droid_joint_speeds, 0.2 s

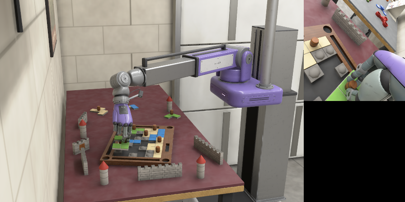R joints -28 91 287 25 -74 -67, 725 452 80, 7 -12 -99, 0 99 -12, 8, tips 14 35 122, 24 59 122, 6 58 122, -8 29 64, -17 31 56. Torso joints 608. Base. Camera 925 1763 672, -22 -92 -32, -97 23 -1

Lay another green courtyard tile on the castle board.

[-0.01, -0.07, 0.005, -0.01, 0.05, -0.04, 1.00, 0.000, 0.000, 0.000, 0.000, 0.000, 0.000, 0.000, 0.000, 0.000, 0.000, 0.000, 0.000, 0.000, 0.000, 0.000, 0.000, 0.000, 0.000, 0.00]
